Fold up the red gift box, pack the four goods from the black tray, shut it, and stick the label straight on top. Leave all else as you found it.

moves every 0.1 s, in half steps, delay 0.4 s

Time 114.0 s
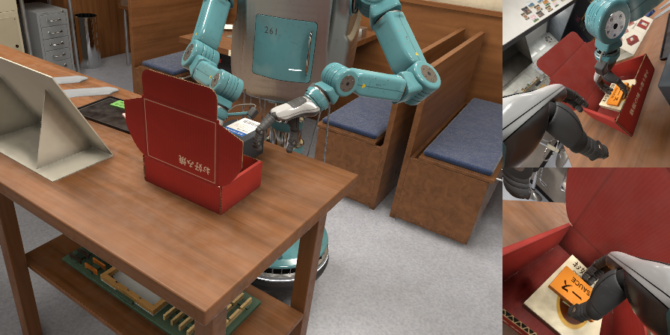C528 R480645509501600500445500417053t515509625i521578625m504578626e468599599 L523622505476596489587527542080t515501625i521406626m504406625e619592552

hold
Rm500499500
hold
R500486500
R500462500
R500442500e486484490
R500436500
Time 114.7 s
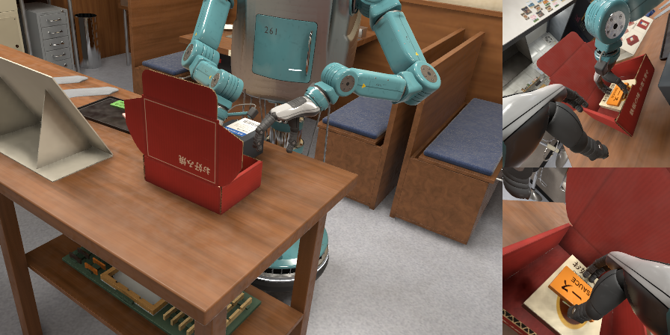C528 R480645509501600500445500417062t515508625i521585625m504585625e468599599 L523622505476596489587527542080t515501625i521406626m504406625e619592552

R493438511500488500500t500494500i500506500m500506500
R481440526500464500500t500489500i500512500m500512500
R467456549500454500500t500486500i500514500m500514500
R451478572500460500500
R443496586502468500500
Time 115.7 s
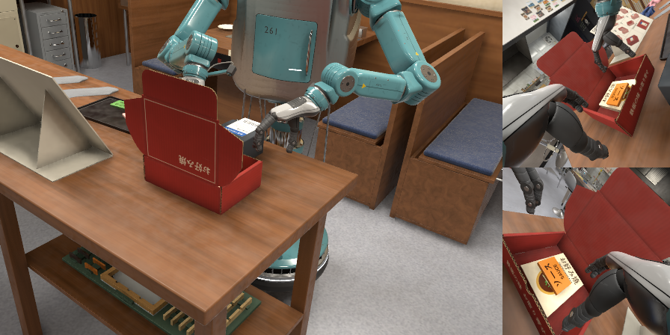C528 R467625528500600499479499402091t515493625i521600625m504600625e444600616 L523622505476596489587527542080t515501625i521406626m504406625e619592552

R439502592502472499500
R439504592500472498500
R440504590500472498500
R440504590502472500500
R440502590502474500500
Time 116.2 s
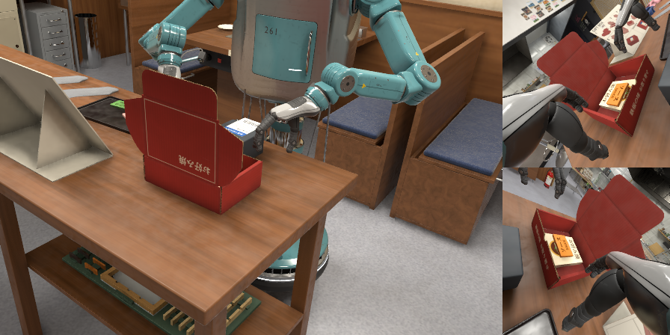C528 R451625552500600500505500400091t515493625i521600625m504600625e426596642 L523622505476596489587527542080t515501625i521406626m504406625e619592552

R439502592500474498500
R442502588500474498500
R446502583500474498500
R451500578500474498500
R453500572502476500500e491352496 Le498500500
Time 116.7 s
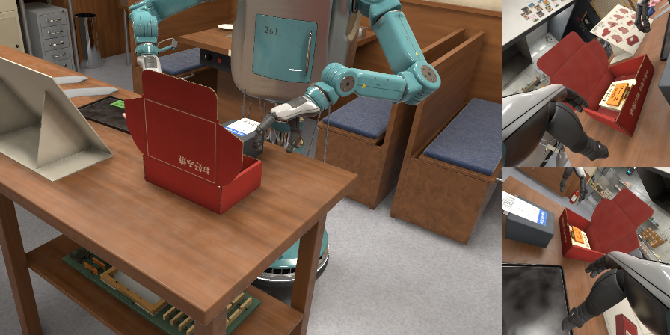C528 R437626574500600500527500404091t515493625i521600625m504600625e416581664 L523622505476596489587527542080t515501625i521406626m504406625e619592552

R450500568501480502500e504402501
R446498575500478500500
R443500585500474500500
R442500588500472500500
R442502590500472500500
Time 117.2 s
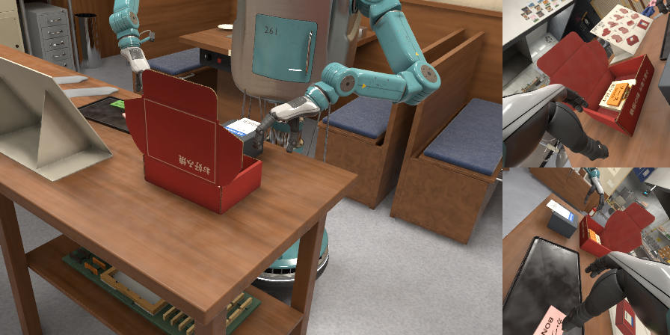C528 R423626594501600500548500412091t515493625i521600625m504600625e410543675 L523622504476596489587527542080t515501625i521406626m504406625e619592552

R442506590500470500500
R442510588500466500500
R455534569502456500500
R475568541502444500500
R492566516502452499500
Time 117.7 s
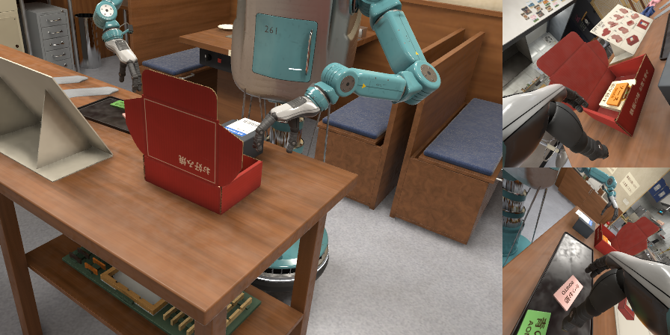C528 R406626619500600499569499428091t515493625i521600625m504600625e414533681 L523622505476596489587527542080t515501625i521406626m504406625e619592552

R499536506502476500500
hold
hold
hold
hold
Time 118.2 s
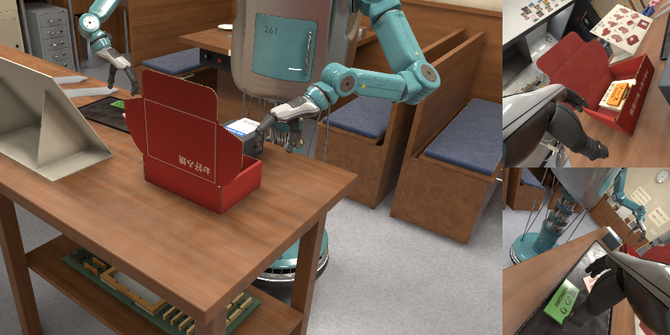C528 R400637629502600499590498456091t515493625i521600625m504600625e411545678 L522622504476596489587526542080t515501625i521406626m504406625e619592552

R500504498
R500520498
R499540498500502500500
R500550500
R500550500
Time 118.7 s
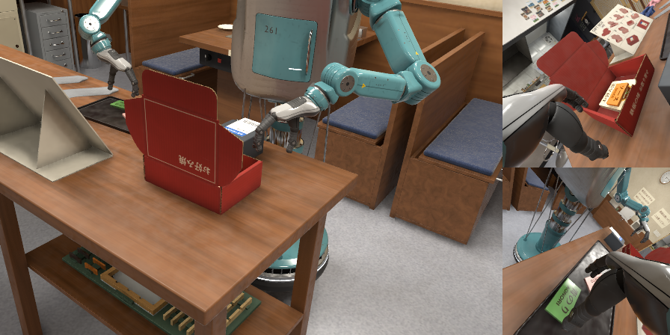C528 R400638629501600500590499457091t515493625i521600625m504600625e411546678 L522622505476596489587527542080t515501625i521406626m504406625e619592552

R500542500
R500532500
R500518502
hold
Rt500504500i500495500m500493501
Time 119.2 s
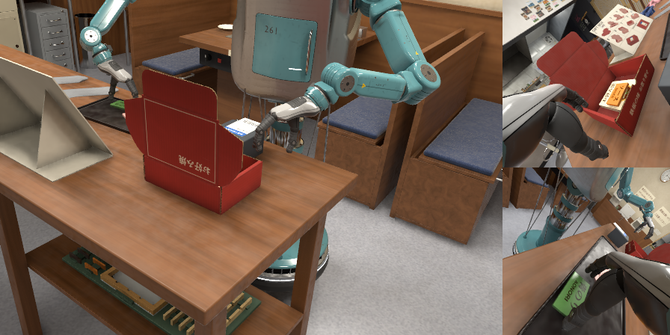C528 R400649629501600500590499456091t515493625i521600625m504600625e411556675 L523622505476596489587527542080t515501625i521406626m504406625e619592552

R502506500502500500500t500510500i500489500m500488501
Rt500511500i500489500m500487501
Rt500512500i500490500m500487501
Rt500503500i499500500m501500500
R497508503t500504501i499498500m500501500
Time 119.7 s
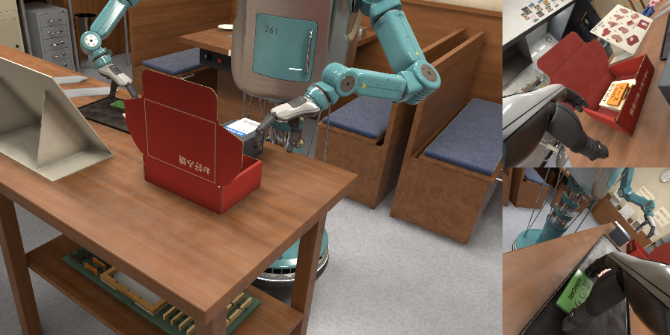C528 R400651629501600499590498456086t515495624i521594626m504598625e411557675 L523622505476596489587527542080t515501625i521406626m504406625e619592552

Rt501508501i500495500m500499500
Rt501510501i500492500m500497500
Rt501509501
Rt501511500i500491500m500495500
hold
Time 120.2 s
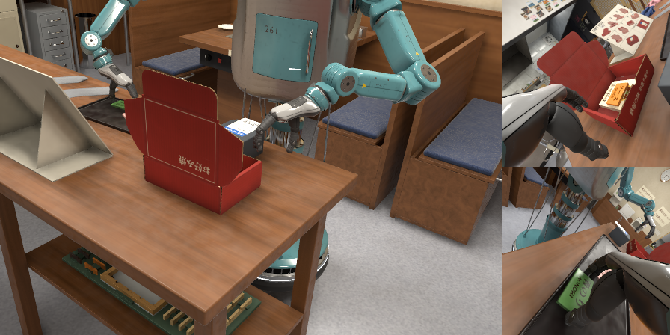C528 R400650629501600499590499456077t515500624i521592625m504593625e411557675 L523622505476596489587527542080t515501625i521406626m504406625e619592552

hold
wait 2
R500484502
R500456502
R498420500
R501400496
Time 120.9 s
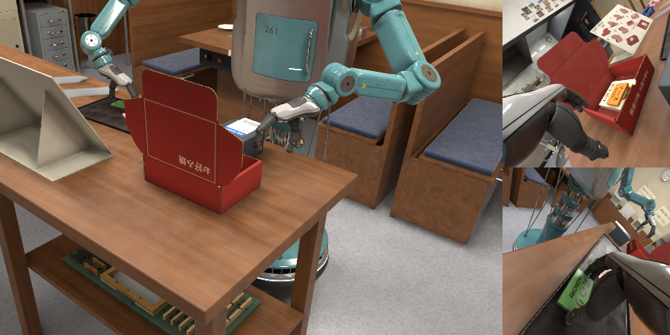C528 R400651629501600500590499456075t515500624i522590625m504592625e411557675 L523622505476596489587527542080t515501625i521406626m504406625e619592552

R513402481
R527420459
R542454434500502498500
R554482419500504498500
R560498410
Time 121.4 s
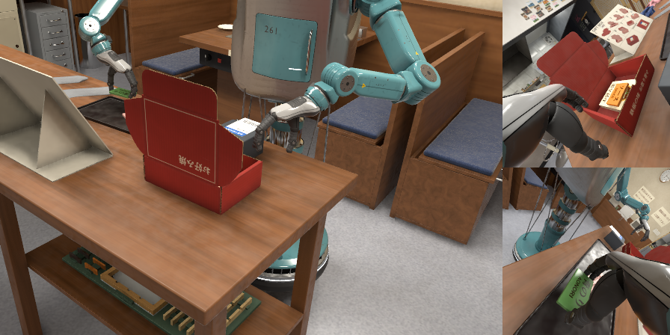C528 R399636629500600500590500456075t515500624i522590625m504591625e411545678 L523622505476596489587527542080t515501625i521406626m504406625e619592552

R561500408498504500500
R561500408
R559498408
R559498408500504500500
R561500408
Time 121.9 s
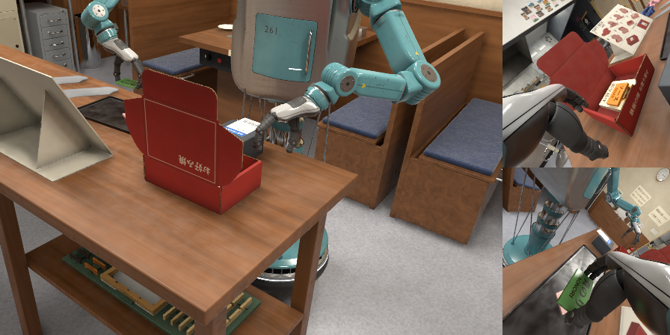C528 R411625612501600501589499455075t515500624i522590625m504591625e411545677 L523622505476596489587526542080t515501625i521406626m504406625e618592552

R563500409
R561500408498502500500
R559498408498504500500
R560500410500504500500
R560500410500504500500
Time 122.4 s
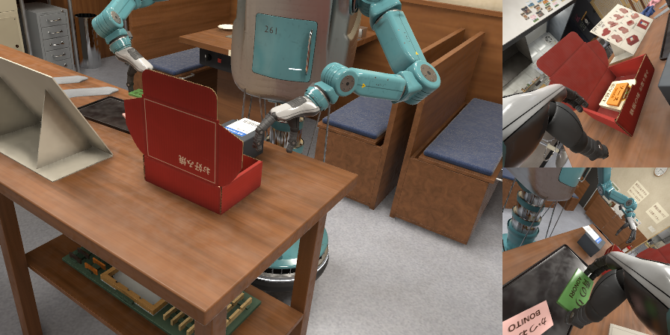C528 R429625585501600500588500452075t515500624i522590625m504591625e411569661 L523622505476596489587526542080t515501625i521406626m504406625e618592552

R561500408
R561498408498502500500
R560498410498504501500
R560498410
R560500410
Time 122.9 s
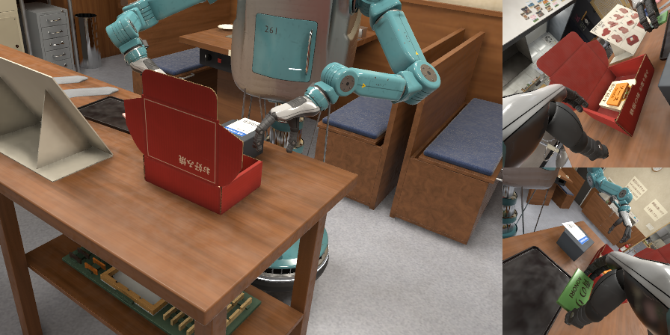C528 R445625561501600501586499450075t515500624i522590625m504591625e417581638 L523622505476596489587526542080t515501625i521406626m504406625e618592552

R561500408500502500500
R561500408498504500500
R561498408498504500500
R560500410498504500500
R557514414
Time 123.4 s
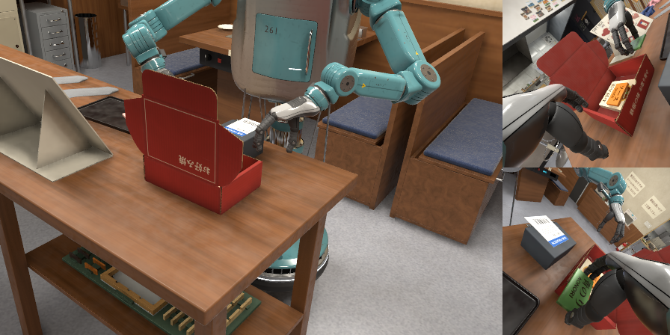C528 R461625537501600500585500448075t515500624i522590625m504591625e430583614 L523622505476596489587526542080t515501625i521406626m504406625e618592552

R551532422498502501500
R531564450
R514588479
R501578496
R498546500
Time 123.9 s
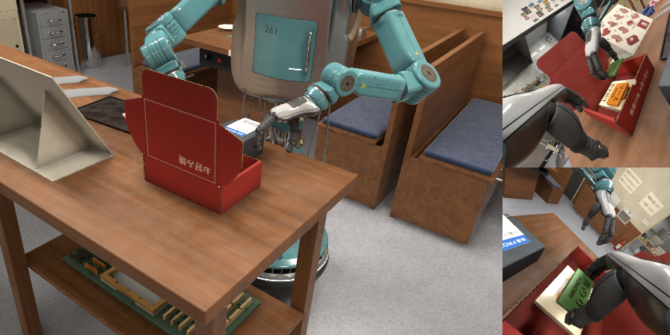C528 R477626514501600501584499446075t515500624i522590625m504591625e450578593 L523622505476596489587526542080t515501625i521406626m504406625e618592552

R498520500
R498508500500502500500e496504501
R500502500
hold
hold
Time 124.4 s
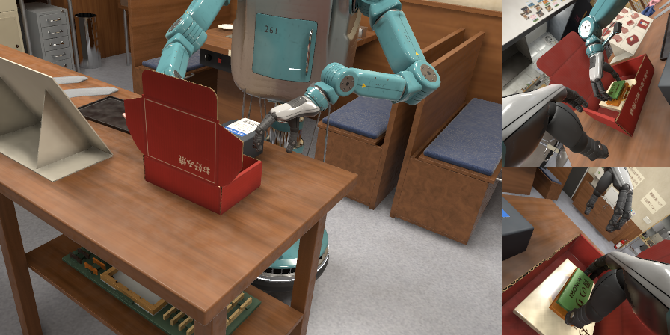C528 R480641509501600500584499445075t515500624i522590625m504591625e460579589 L522622505476596489587526542080t515501625i521406626m504406625e618592552

Rt500506501i500496500m500499500
Rt500499500i500499500m500499500
Ri500501500m500501500
Rt500499500i500502500m500502500
Rt500499500i500503500m500503500
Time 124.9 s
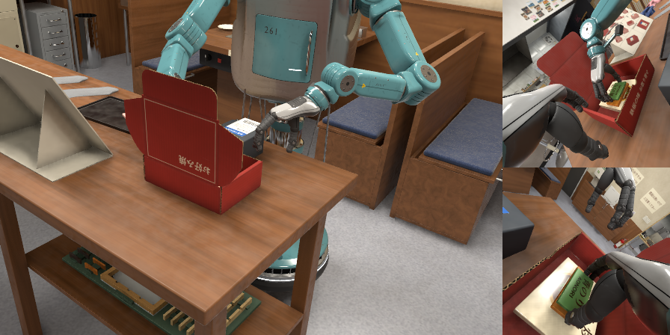C528 R480642509501600500583499445075t515500624i522590625m504591625e459580589 L523622505476596489587527542080t515501625i521406626m504406625e619592552

Rt500498500i500503500m500503500
Rt500494500i500508500m500507500
Rt500496500i500506500
Rt500498500m500504500
hold
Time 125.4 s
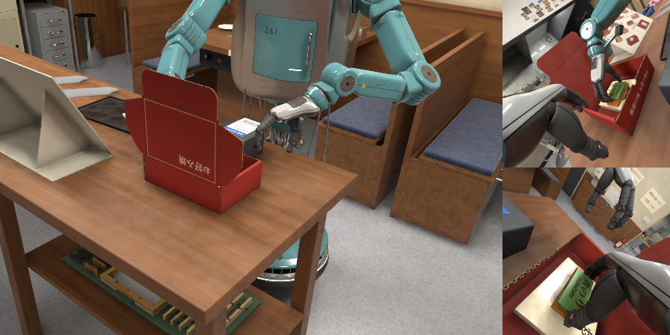C528 R480642509501600500583499445080t515498624i522593625m504593625e459580589 L523622505476596489587527542080t515501625i521406626m504406625e619592552

Rt500501500i499500500
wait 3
R500476500
R500436500
R491414512500504500500t500496500i500503500m500504500
R475424533500510500500t500494499i500504500m500506500
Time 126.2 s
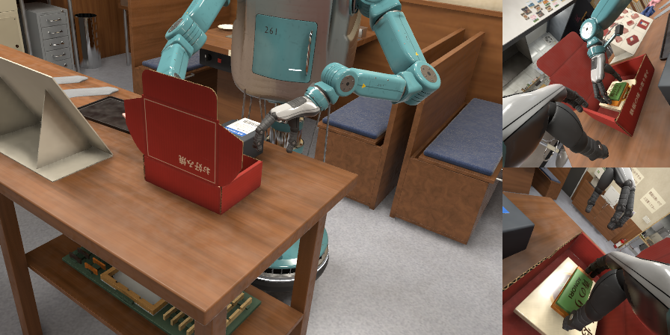C528 R480642509501600500583499445090t515494624i521599625m504599625e459580589 L523622505476596489587527542080t515501625i521406626m504406625e619592552

R460452558500514500500i500504499
R447480577502514500500e411520580
R440496588502510499500i500502500e418518588
R439502592500508498500e429514593
R439502592500508498500
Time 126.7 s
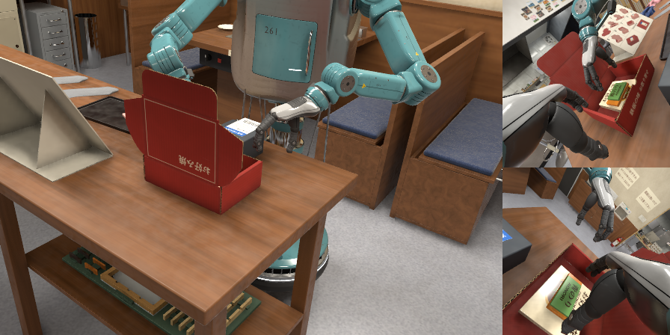C528 R476626515500600499580499439096t515489623i521603625m504605625e443581598 L523622505476596489587527542080t515501625i521406626m504406625e619592552

R440502590502510499500
R438502589502510499500
R438502589500510498500
R438502589500508500500
R440502590502508500500
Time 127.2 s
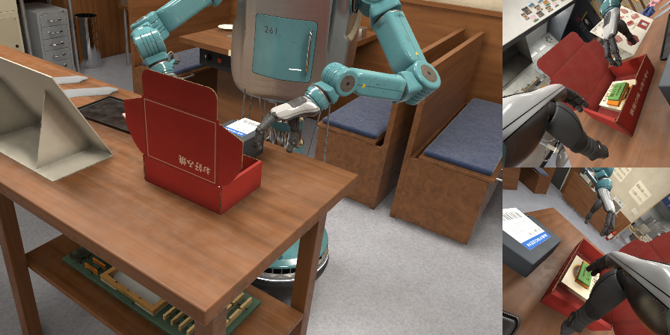C528 R461625537500600499574499433096t515488623i521605624m504605625e427584618 L523622505476596489587527542080t515501625i521406626m504406625e619592552

R440502590502510499500
R438502587502510499500
R438502589500510500500
R440502590500508500500
R440500590502508500500
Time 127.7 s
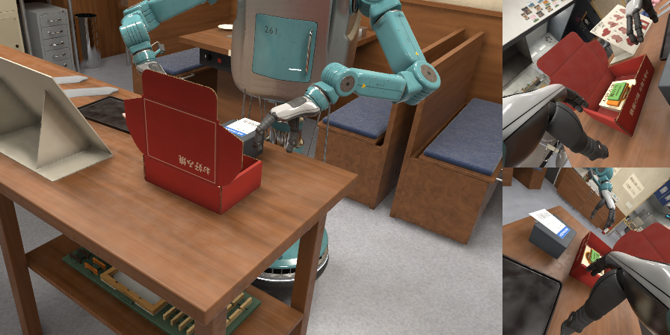C528 R445626560501600499568499427096t515488623i521605624m504605625e416580644 L523622505476596489587527542080t515501625i521406626m504406625e619592552

R438500587502510500500
R440504588500510498500
R440508588500510498500
R448528573502512500500
R465564547502516500500
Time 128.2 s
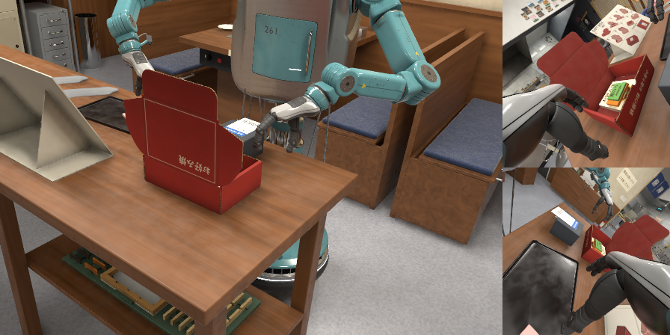C528 R427626586501600500561499420096t515488623i521605624m504605625e410558672 L523622505476596489587527542080t515501625i521406626m504406625e619592552

R483570525500514500500
R495540511500508500500
hold
hold
hold
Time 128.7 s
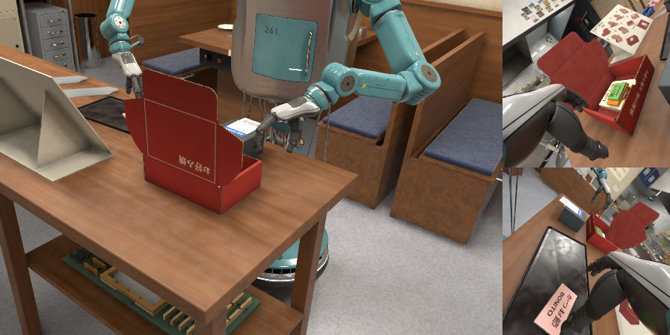C528 R416636602501600500551499414096t515488623i521605624m504605625e411546677 L523622505476596489587526542080t515501625i521406626m504406625e619592552

hold
hold
hold
hold
hold
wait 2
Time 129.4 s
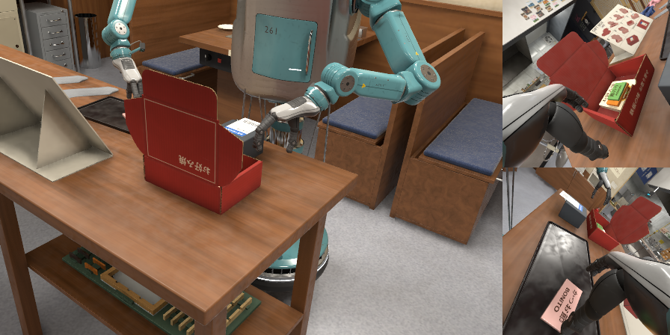C528 R416637602501600500550499413096t515488623i521605624m504605625e411546677 L523622505476596489587527542080t515501625i521406626m504406625e619592552

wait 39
R497520503500498500500
R494540507500494500500
R496552507
R499550504
R500542502
R500532502
R500518500
hold
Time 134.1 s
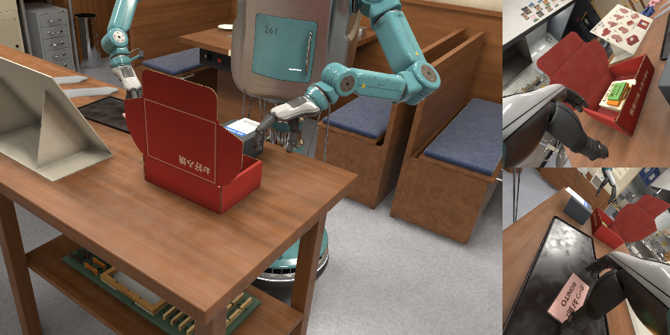C528 R415647603501600500552499415096t515488623i521605624m504605625e411554676 L522622505476596489587526542080t515501625i521406626m504406625e619592552

Rt500511501i500491501m500494500
Rt500516501i500485501m500488500
Ri500486501m500486501
Rt500504501i501500500m500498501
Rt500505501i500496501
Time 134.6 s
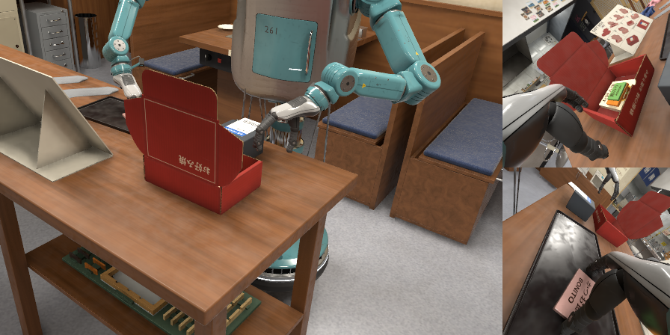C528 R415651603501600499552499415096t515488623i521605624m504604625e411557676 L523622505476596489587527542080t515501625i521406626m504406625e619592552

Rt500509502i500493502m500500501
Rt500513502i499491502m500499501
hold
Ri499491501m500498501
hold
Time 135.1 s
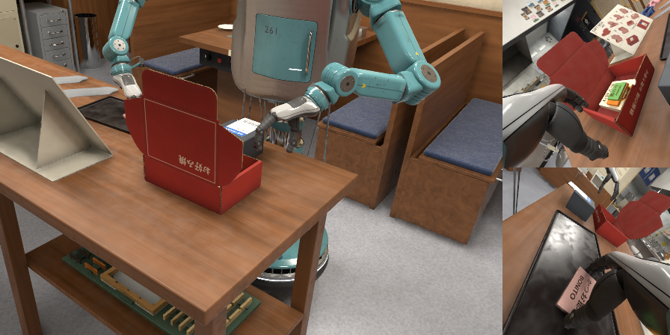C528 R415651603501600499552499415086t515496624i521597625m504598625e411557676 L523622505476596489587527542080t515501625i521406626m504406625e619592552

hold
hold
hold
hold
R499482504
